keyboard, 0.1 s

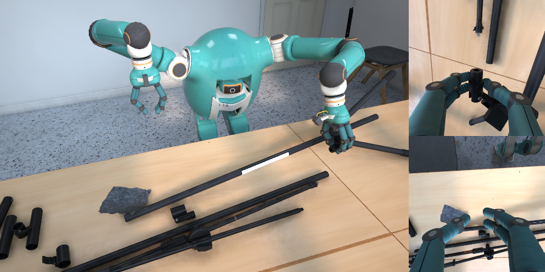R -198 439 784, 0 100 0, 97 0 25, 22, tips 0 -20 146, 12 19 146, -12 19 146. L 393 561 699, 18 96 -22, -39 27 88, 17, tips 0 17 145, 12 -16 146, -12 -18 146. Camera 697, -3 58 82, 100 6 0

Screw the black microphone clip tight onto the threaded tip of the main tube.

L> d1 f1 s1 x15
